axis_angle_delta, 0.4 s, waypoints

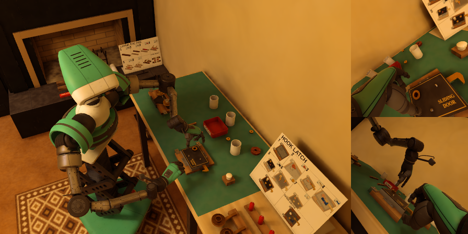R 509 -8 77, 25 68 -68, 23 65 73, 20, tips 15 22 124, 15 71 125, 6 43 74, -10 40 66, -21 40 59. L 535 173 100, 5 -2 -100, -67 -74 -2, 58, tips 15 0 125, 19 -96 126, 5 -49 99, -10 -41 66, -21 -39 60. Base. Camera 899 -960 1389, -29 68 -68, 93 36 -3

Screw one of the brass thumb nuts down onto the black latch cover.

right position: 0.0 0.0 0.0; gripper: 2.0; thumb: 0.0 0.1 0.0; index: 0.0 0.0 0.0; middle: 0.0 0.0 -0.1; ring: 0.0 0.0 0.0; little: -0.1 0.0 -0.1
left position: 0.0 0.0 0.0; gripper: 7.1; thumb: 0.0 1.2 -0.3; index: -0.3 -0.9 -0.2; middle: 0.1 0.5 -2.5; ring: 0.0 0.0 0.0; little: 0.0 0.0 0.0
